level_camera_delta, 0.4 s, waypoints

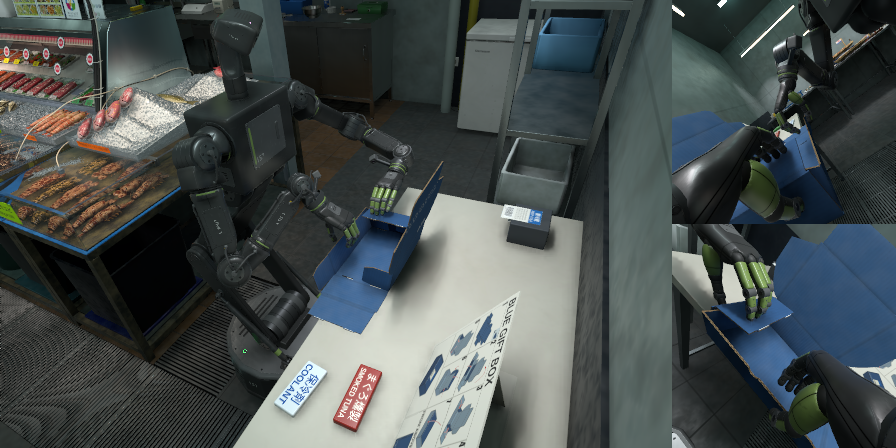R -39 787 971, 0 100 1, 98 0 -21, 32, tips 15 22 125, 21 70 125, 4 69 125, -12 70 122, -28 71 109. L 81 783 1098, -25 83 -50, 38 56 74, 65, tips 15 -7 124, 21 -87 125, 4 -87 125, -13 -87 121, -28 -89 109. Base. Camera 870, -4 60 80, 100 7 0

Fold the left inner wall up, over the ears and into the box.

R503513498500505500486t500508500i500494500m500492500r500490500l500492500 L500501501501500500498t500500500i500500500m500505500r500500500l500500500 B500500500
